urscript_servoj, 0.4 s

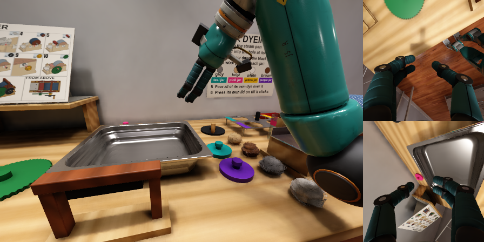R joints 48 20 1 125 -152 115 56, 512 -171 1063, 66 22 -71, -71 48 -51, 38, tips 0 -28 146, 12 27 146, -12 27 146. L joints 88 93 -65 119 -74 91 -86, 377 327 1061, 3 1 -100, -70 -71 -3, 33, tips 0 26 145, 12 -25 147, -12 -25 147. Torso joints 482. Base. Head -21 17. Camera 195 -33 1082, 89 -34 -30, -36 -93 0
servoj([0.8386, 0.3422, 0.0117, 2.1862, -2.6497, 2.0051, 0.9815]) # right
rq_move(179) # right
set_thumb([0.000, -0.028, 0.146]) # right
set_index([0.012, 0.027, 0.146]) # right
set_middle([-0.012, 0.027, 0.146]) # right
servoj([1.5388, 1.6174, -1.1342, 2.0780, -1.2981, 1.5966, -1.5091]) # left
rq_move(187) # left
set_thumb([0.000, 0.026, 0.145]) # left
set_index([0.012, -0.025, 0.147]) # left
set_middle([-0.012, -0.025, 0.147]) # left
set_torso([0.482])
set_base([0.000, 0.000, 0.0000])
set_head([-0.3658, 0.3004])

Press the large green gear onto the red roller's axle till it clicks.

servoj([0.8401, 0.3412, 0.0093, 2.1865, -2.6514, 2.0065, 0.9830]) # right
servoj([1.5375, 1.6201, -1.1343, 2.0779, -1.2976, 1.5952, -1.5122]) # left
set_index([0.012, -0.025, 0.146]) # left
set_middle([-0.012, -0.026, 0.147]) # left
set_base([0.006, 0.008, 0.0341])
